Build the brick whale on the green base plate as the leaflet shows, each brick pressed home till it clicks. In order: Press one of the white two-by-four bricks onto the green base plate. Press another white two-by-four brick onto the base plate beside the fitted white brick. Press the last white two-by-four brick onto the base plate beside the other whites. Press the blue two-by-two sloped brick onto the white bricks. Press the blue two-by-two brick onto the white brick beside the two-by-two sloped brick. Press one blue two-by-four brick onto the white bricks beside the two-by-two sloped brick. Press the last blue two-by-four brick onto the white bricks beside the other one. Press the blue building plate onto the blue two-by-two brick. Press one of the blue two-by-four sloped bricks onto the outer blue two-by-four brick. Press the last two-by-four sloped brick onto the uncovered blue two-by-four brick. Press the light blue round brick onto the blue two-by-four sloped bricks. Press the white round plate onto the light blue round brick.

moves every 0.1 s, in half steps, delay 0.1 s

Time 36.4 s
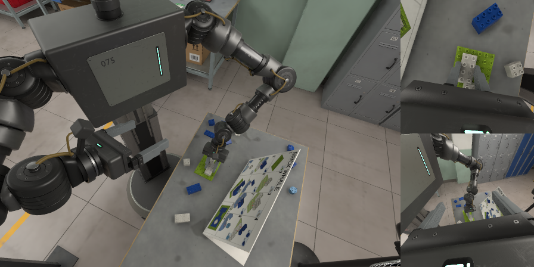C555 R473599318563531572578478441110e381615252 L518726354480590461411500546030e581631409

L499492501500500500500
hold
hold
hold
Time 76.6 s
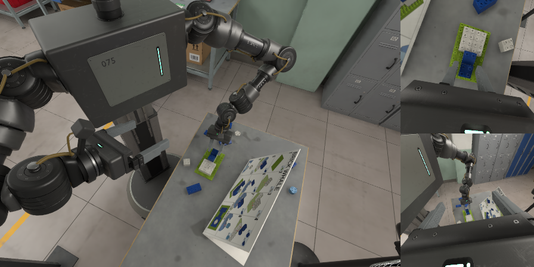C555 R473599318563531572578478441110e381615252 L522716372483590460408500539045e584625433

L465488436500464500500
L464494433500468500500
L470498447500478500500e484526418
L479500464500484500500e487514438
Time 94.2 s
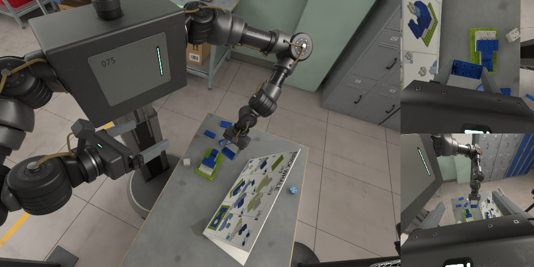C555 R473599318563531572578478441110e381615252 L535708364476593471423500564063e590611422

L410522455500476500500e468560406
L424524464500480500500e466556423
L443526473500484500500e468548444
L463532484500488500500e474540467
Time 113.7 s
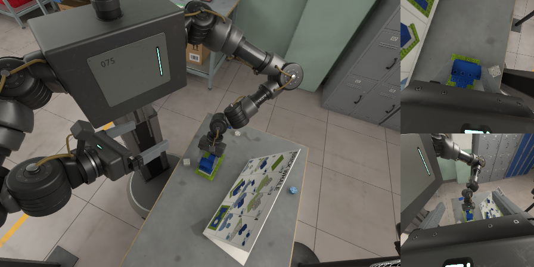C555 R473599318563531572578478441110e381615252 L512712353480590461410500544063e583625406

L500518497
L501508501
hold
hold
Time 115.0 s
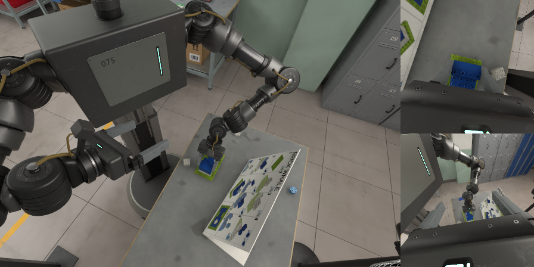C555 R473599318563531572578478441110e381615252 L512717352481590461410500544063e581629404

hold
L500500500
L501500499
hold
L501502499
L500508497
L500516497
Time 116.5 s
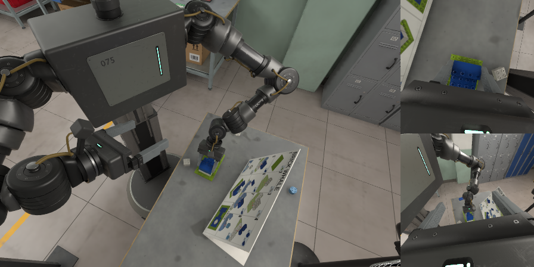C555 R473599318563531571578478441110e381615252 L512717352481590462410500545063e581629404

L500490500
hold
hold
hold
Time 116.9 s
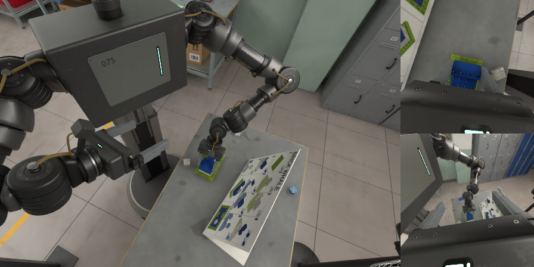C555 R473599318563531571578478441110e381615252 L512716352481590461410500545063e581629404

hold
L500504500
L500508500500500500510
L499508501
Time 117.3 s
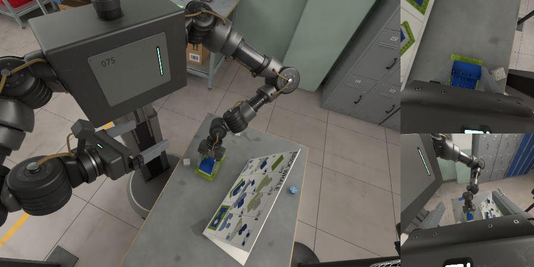C555 R473599318563531572578478441110e381615252 L512717351481590461410500544063e581629405

hold
hold
hold
hold
L500492500e504490493
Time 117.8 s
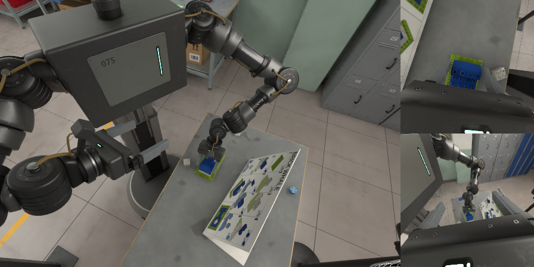C555 R473599318563531572578478441110e381615252 L512718352481590461410500545073e581630405

L500482500
L501464499
L504452501500498500505
L513446501500492500500
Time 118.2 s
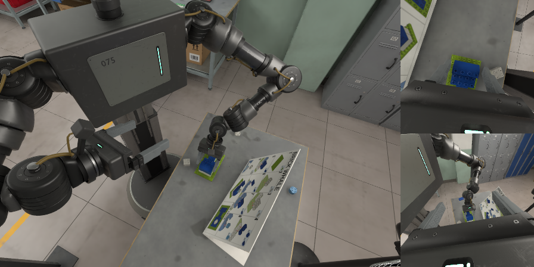C555 R473599318563531572578478441110e381615252 L512713352481590461410500544073e582627404

L524450501503484500500
L540456499503476500500
L554460499501468499500
L562464501501464499500
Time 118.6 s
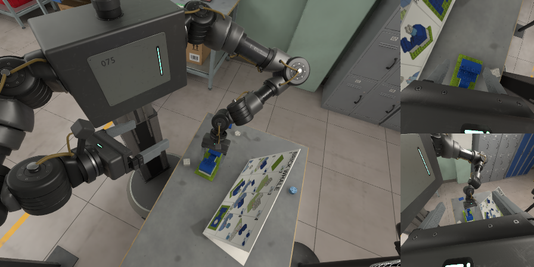C555 R473599318563531572578478441110e381615252 L518703352486590460405500532078e586619403

L565466504501460499500e519452509
L567470508503460500500e516450510
L565472510503460500500e514454511
L564474508501460499500e513458510
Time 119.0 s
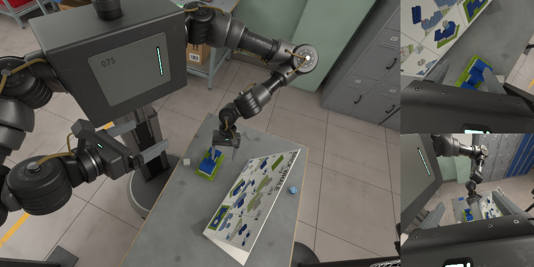C555 R473599318563531572578478441110e381615252 L532696353497591458400500505078e589609406

L563478513501460499500e509460508
L561480514500458500500e507460507
L560480516500458500500e507462507
L558482520503460500500
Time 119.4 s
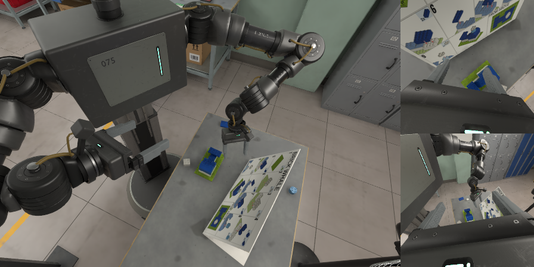C555 R473599318563531572578478441110e381615252 L544691355510591459403500476078e591601409

L556484520503460500500
L554488521501460499500e503486508
L553490523500458500500
L550492526500458500500
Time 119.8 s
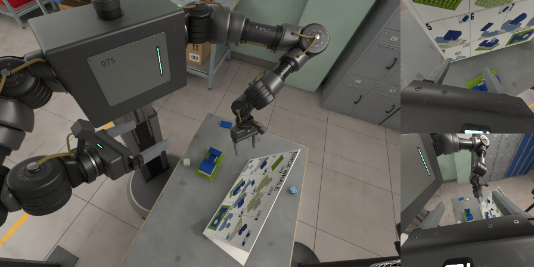C555 R473599318563531572578478441110e381615252 L555688359520591464413500450078e592595410

L549492527500460500500
L545494529501460499500e500494500
L542496529501460499500e501500501
L539498529501458499500
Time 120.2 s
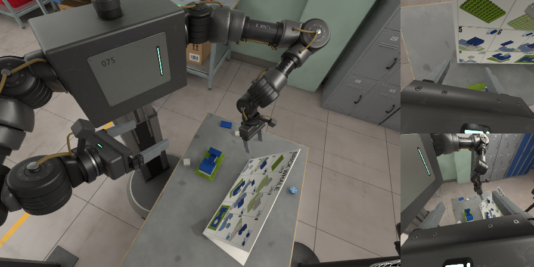C555 R473599318563531572578478441110e381615252 L565687365529591472431500428078e593592413

L538500530500458500500
L535500533500460500500
L532502536501460499500
L528502535501460499500
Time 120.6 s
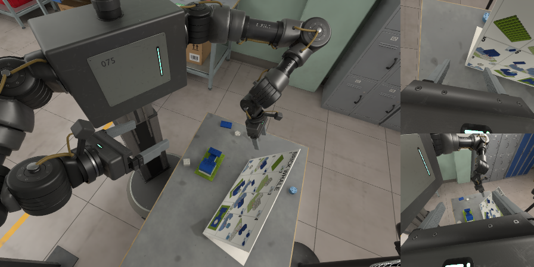C555 R473599318563531572578478441110e381615252 L572687372536591481454500411078e593591413

L524506536500458500500e500486483
L519506538500458500500e500486483
L516506538501460499500e500492480
L512508539501460499500e498502484
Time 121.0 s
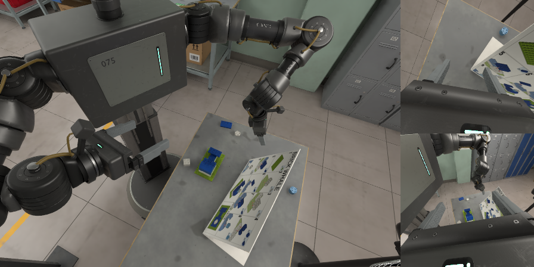C555 R473599318563531572578478441110e381615252 L577688379540591492482500402078e593589410

L509510539501460499500e500504486
L505512541500460500500e498506487
Re500500500 L500512541500460500500e498506490
L497512544501458499500
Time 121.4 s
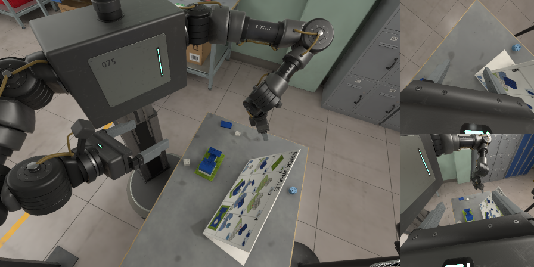C555 R473600318562531572578478441110e382615252 L579690387541591504510500400078e592590408

L493512543500458497500
L488518544501460499500
L483516544500460500500
L478516543500460500500
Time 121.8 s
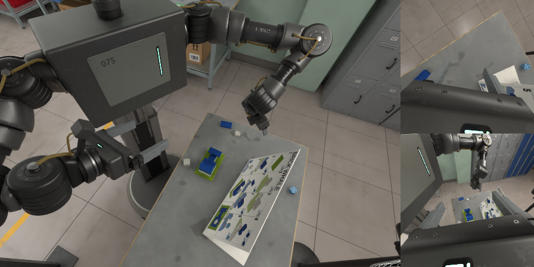C555 R473599318563531572578478441110e381615252 L577693396539591516538500407078e592592406

L473516546501460499500
L469516545501460499500
L463518545500458500500
L457520545500458500500
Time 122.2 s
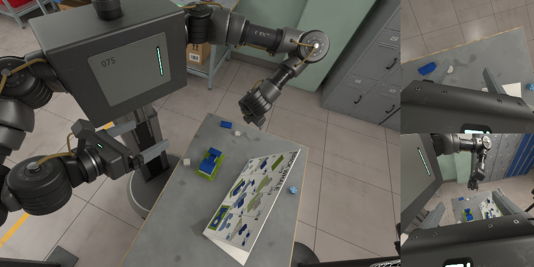C555 R473599318563531572578478441110e381615252 L571696405533590527563500422078e591596405

L453522546500460500500e493526490
L447530547503460500500
L442540547503460500500
L436558544500460500500
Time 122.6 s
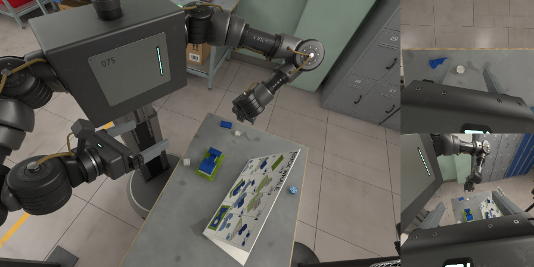C555 R473599318563531572578478441110e381615252 L561702414525590536582500443078e590602404

L430572544500460500500
L430576541500464500500
L434568537500468500500
L451550528500476500500
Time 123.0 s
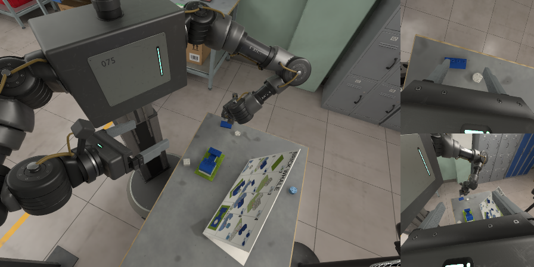C555 R473599318563531572578478441110e381615252 L547716423515590541594500467078e586617403

L469532515499486501500
L486516506499494501500
hold
L499500501
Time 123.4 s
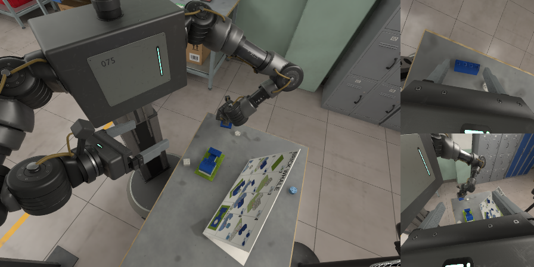C555 R473599318563531572578478441110e381615252 L542722426511590542597500476078e584624405

hold
hold
L501512499500498500500
L503524497e495518517
L503530497e492524523
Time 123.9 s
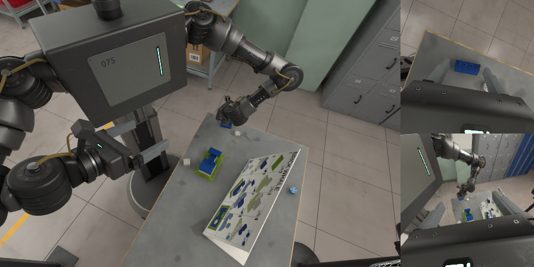C555 R473599318563531572578478441110e381615252 L542722426510590542597500476078e584625406

L501528499e491524521
L500520500
L500512500
L500504500500500500500
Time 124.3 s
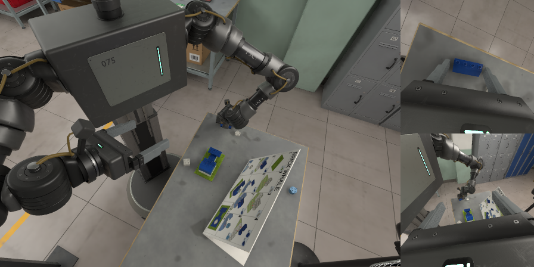C555 R473599318563531572578478441110e381615252 L542728426510590543597500477078e582629409

hold
hold
L500500500500500500460
L500500500500500500460
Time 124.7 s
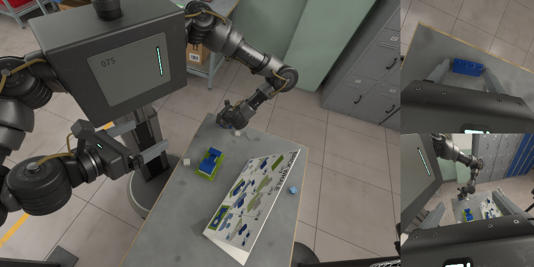C555 R473599318563531572578478441110e381615252 L542729426510590543597500477078e582629410

L500500500500500500460
L500500500500500500490
L500500500500500500490
L500500500500500500490
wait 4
L500492500
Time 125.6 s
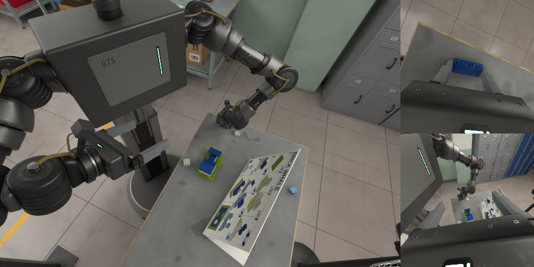C555 R473599318563531572578478441110e381615252 L542729426510590543597500477063e582629409

L501480499
L510462496500506500500
L520446491499512501500
L538434484497522500500
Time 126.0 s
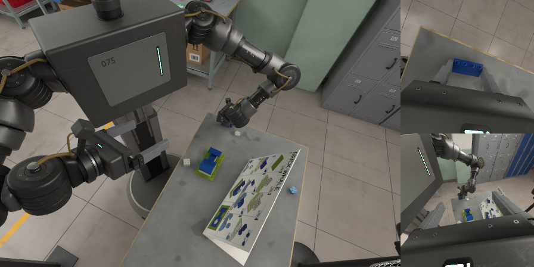C555 R473599318563531572578478441110e381615252 L543723425511590542597500474063e583627409

L553430476497532500500
L559442470497538500500
L559458467496540502500
L556476465497542503500
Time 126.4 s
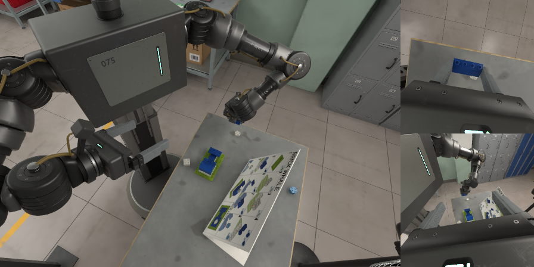C555 R473599318563531572578478441110e381615252 L553711420519591536588500453063e588616410

L549488463497540503500
L544494462497540500500e507478501
L540494461496540502500
L534494458497542503500
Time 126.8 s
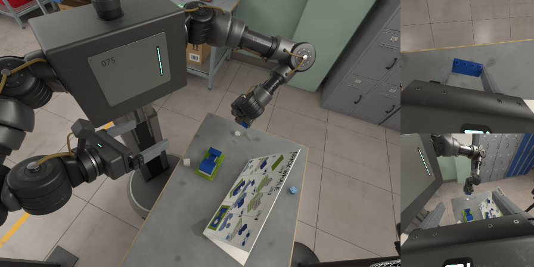C555 R473599318563531572578478441110e381615252 L563708413527592528572500430063e590610413

L532494458499542501500
L526494458499540501500
L523494458499540501500
L519492457499542501500
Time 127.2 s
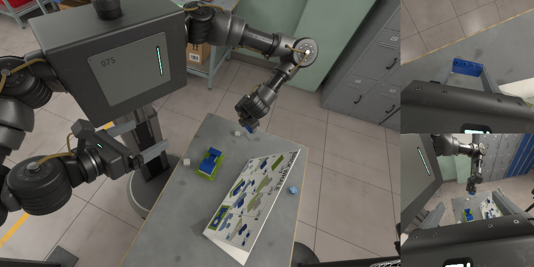C555 R473599318563531572578478441110e381615252 L569707404532593518549501413063e591607414

L516492457499542501500
L512492456499540501500
L507494457499540501500e506488506
L503494456499540501500e506488503
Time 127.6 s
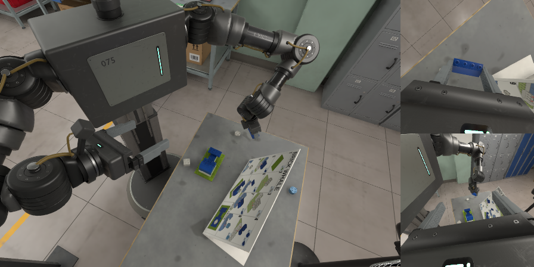C555 R473599318563531572578478441110e381615252 L572705395535593508522501402063e591605415

L500492459499542501500
L496492458499542501500
L493492458500542500500
L492494459500540500500
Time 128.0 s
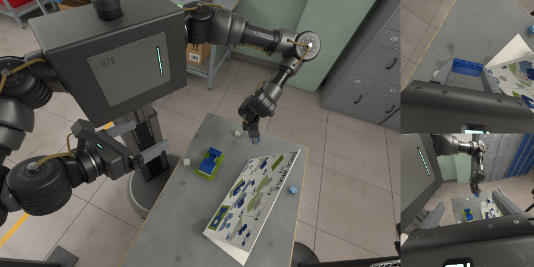C555 R473599318563531572578478441110e381615252 L572704387535594497493500400063e591603416

L489494459500540500500
L485494461499540501500
L481494462499540501500
L478494462500542500500
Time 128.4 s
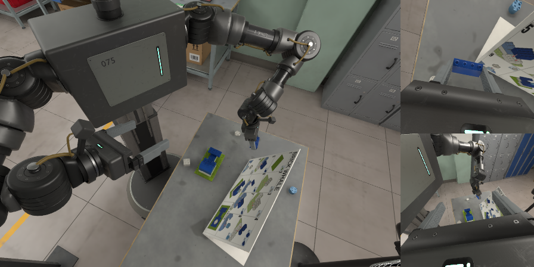C555 R473599318563531572578478441110e381615252 L570703378532594488465500406063e591603416

L476496464500542500500e501498499
L472496465500540500500
L469496465499540499500
L468496467497540500500
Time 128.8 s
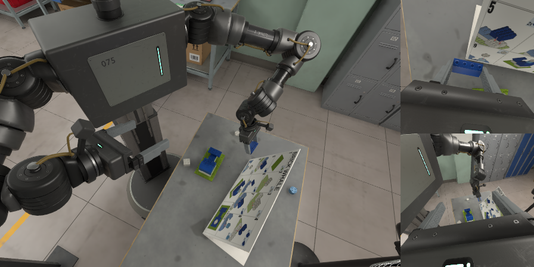C555 R473599318563531572578478441110e381615252 L565702371528594479440500420063e591603416

L467498471497542500500
L465498473497542500500
L461500474499542499500
L458502474499540499500
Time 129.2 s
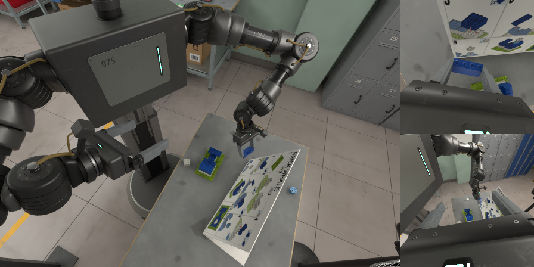C555 R473599318563531572578478441110e381615252 L558702365521593471419500441063e591605417

L456502474497540500500
L454502478497540500500
L453502483497542500500e497512500
L450504486497542500500e497514497
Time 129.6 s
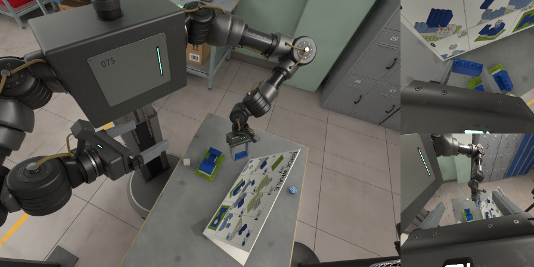C555 R473599318563531572578478441110e381615252 L549702360513593465406500466063e590608417

L447506489497542500500e496518499
L446508490497540500500e496522502
L446508493497540500500e494522500
L443510499496540502500e492524503
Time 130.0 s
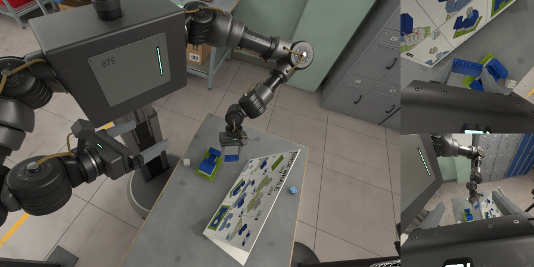C555 R473599318563531572578478441110e381615252 L539704358502592461400500495063e589612416

L441512501496540502500e492528503
L439514506494540500500e490528502
L439516509496540502500e489530500
L442520511496540502500e489530503
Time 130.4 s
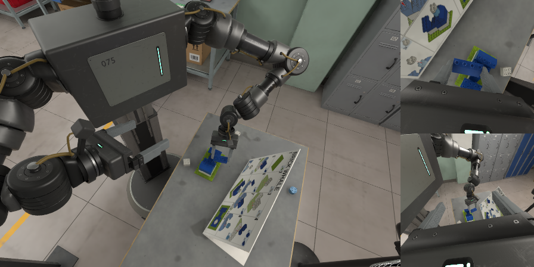C555 R473599318563531572578478441110e381615252 L527706358491591460403500523063e588617416

L447526513496536502500
L462530511496524502500
L476534508499514501500
L492528503
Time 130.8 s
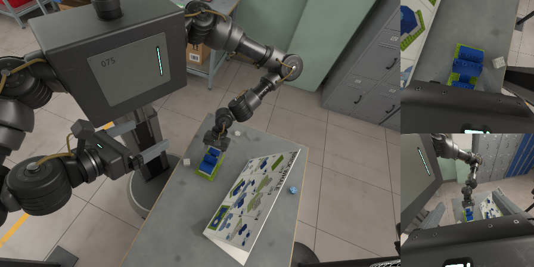C555 R473599318563531572578478441110e381615252 L517712360481590460410500543063e585624416

L497518500
L500508500
hold
hold
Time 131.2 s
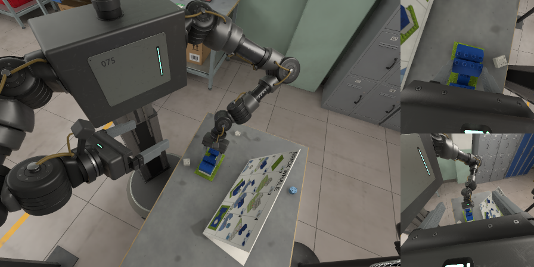C555 R473599318563531572578478441110e381615252 L517715360480590461410500544063e584627417

hold
L498504496
L497508492
L497510494
L499508499
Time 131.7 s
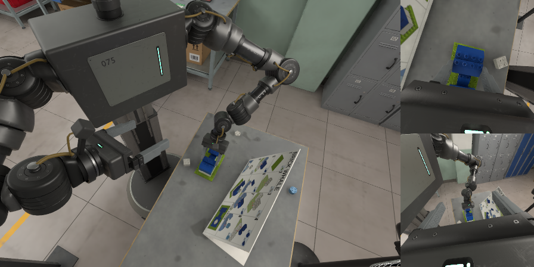C555 R473599318563531572578478441110e381615252 L516716359480590461410500544063e584627416

L499504501499502499500
hold
hold
hold
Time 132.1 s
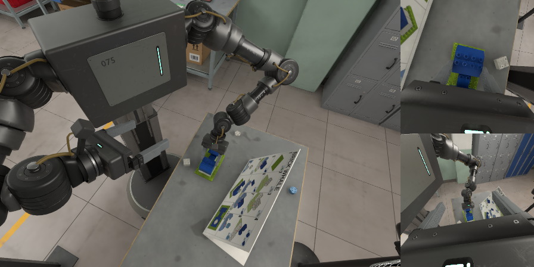C555 R473599318563531572578478441110e381615252 L516717359481590460411501545063e583628416

L500510500503500500500
L499518499
L499526499
L497532497504500498500
L497530497
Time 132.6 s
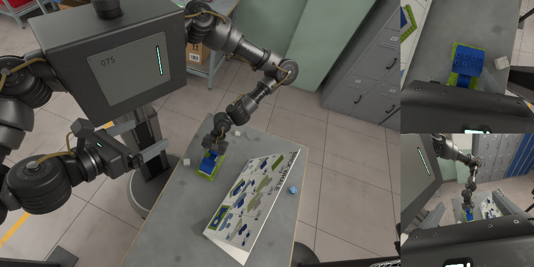C555 R473599319563531572578478442110e381615252 L516717359481590460410500544063e583629416

L499528499
L499520499503500500500
L500508500501500501500
L500500500
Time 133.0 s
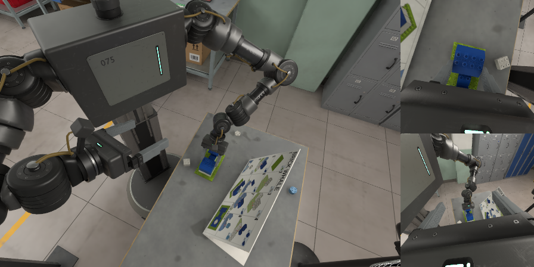C555 R473599319563531572578478442110e381615252 L516718359481590461410501544063e583629416

L500492500499500501500
hold
L500494503
hold
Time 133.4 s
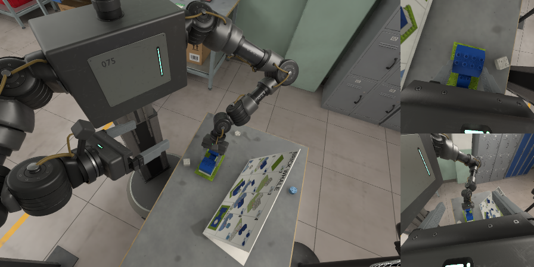C555 R473599318563531572578478441110e381615252 L516717359481590460410500544063e583629416

hold
hold
L500502500
L500506500500500500510
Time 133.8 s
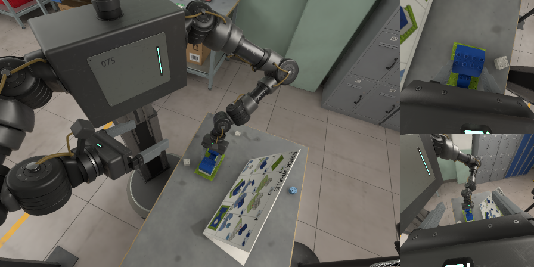C555 R473599318563531572578478441110e381615252 L516717359481590460410500544063e583628417

hold
hold
hold
hold
hold
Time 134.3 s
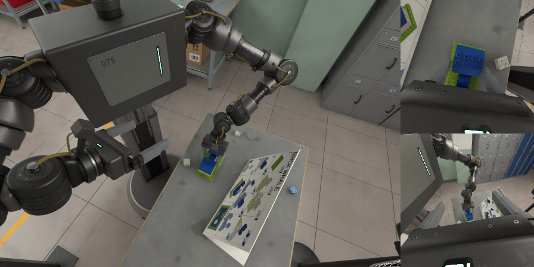C555 R473599318563531572578478441110e381615252 L516717359481590460410500544073e583629417

L500494500
L500484500
L504468501e513474493
L513456504500496500473
L527458506500492500500
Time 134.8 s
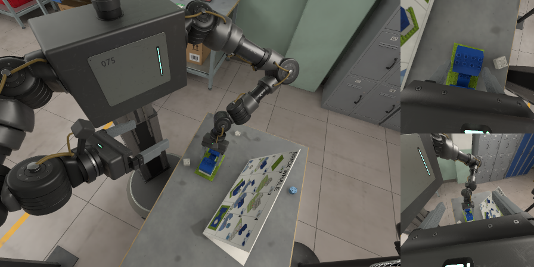C555 R473599318563531572578478441110e381615252 L517714359481590460410500544073e584627416

L541466509500488500500
L556474514499486501500
L570478520499482501500
L585480523499480501500
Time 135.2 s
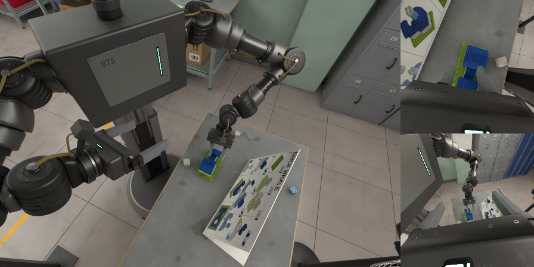C555 R473599318563531572578478441110e381615252 L524707361484590459407500538046e587619422

L600478526497478500500
L607476527497478500500
L610478530497478500500
L612480530497482500500e492448575
